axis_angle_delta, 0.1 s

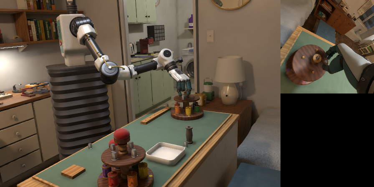R 433 -544 139, 0 0 -100, 31 -95 0, 25, tips 15 26 125, 24 66 125, 6 67 125, -10 41 66, -22 39 59. Base. Camera -271 -1670 479, 37 90 -24, 92 -39 -7

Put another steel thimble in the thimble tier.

position: -0.6 0.8 1.9; rotation: -0.06 0.10 0.99 0.7; gripper: 2.7; thumb: 0.0 0.0 0.0; index: 0.0 0.1 0.0; middle: 0.0 0.1 0.0; ring: 0.0 -0.1 0.0; little: 0.0 0.0 0.0
base: 0.0 0.0 0.0
